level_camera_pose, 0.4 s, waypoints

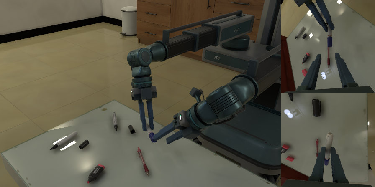R 26 528 731, 12 90 -43, 96 0 28, 14. L 70 493 625, -55 75 37, 84 47 29, 38. Camera 1049, 0 48 88, 100 0 0
R506632433512590457596500528014 L517623406445575537584547529038

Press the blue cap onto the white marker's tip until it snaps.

R506640433512590458596500528000 L517632406
